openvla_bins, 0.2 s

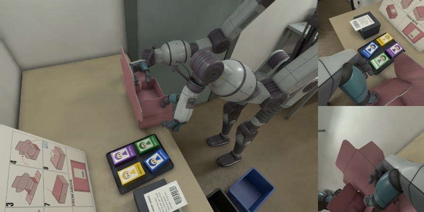R -85 -127 882, 34 75 -57, -90 9 -43, 35, tips 22 30 153, 30 85 155, 6 85 154. L 23 31 715, -53 19 83, -8 -98 18, 49, tips 22 -24 153, 30 -93 154, 6 -94 154. Base. Camera 1474, 7 -66 -75

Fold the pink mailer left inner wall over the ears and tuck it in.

128 128 128 128 128 128 90 128 129 128 128 128 128 128 128 129 123 119 139 117 123 127 109 128 128 128 128 128 128 128 128 128 128 128 128
